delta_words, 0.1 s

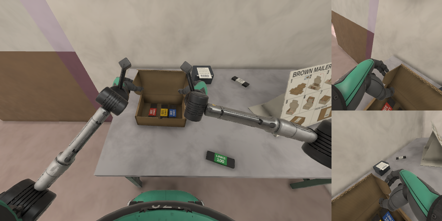R 88 356 406, -40 61 69, 87 0 50, 46, tips 15 18 124, 23 82 124, 6 76 125, -10 40 65, -21 39 59. L -129 351 418, 47 62 63, 80 0 -60, 45, tips 15 -18 125, 23 -80 124, 6 -76 126, -10 -40 64, -21 -39 58. Base. Head 0 46. Camera 1321, 0 78 62, 100 0 0

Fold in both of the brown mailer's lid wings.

R right 37 up 7 near 17 ccw 3 tipright 2 close 3t500500500i501494501m500499500r500500501l500500501 L left 39 up 6 near 13 cw 4 tipleft 2 close 3t500500500i501505502m500500500r500500502l501500501 B500500500
